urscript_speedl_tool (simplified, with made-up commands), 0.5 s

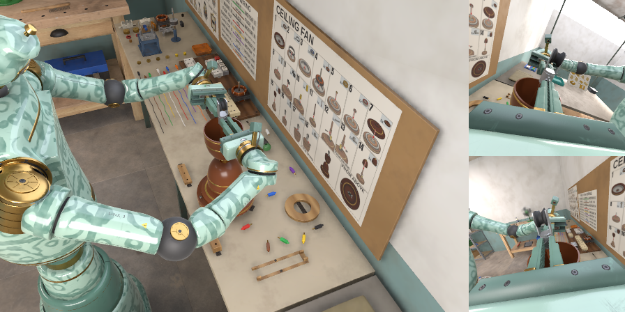R -26 731 891, -44 -2 90, 90 1 44, 10. L -54 740 953, 37 0 -93, -91 -19 -36, 2. Base. Camera 1103, 0 70 72, 100 1 0

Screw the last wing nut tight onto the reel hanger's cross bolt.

right: speedl(in_tool([0.000, 0.000, 0.000, 0.00, 0.00, 0.00]), a=5)
right: rq_move(255)
left: speedl(in_tool([0.002, -0.002, 0.001, 0.00, -0.01, 1.95]), a=5)
left: rq_move(255)
set_base([0.000, 0.000, 0.000])
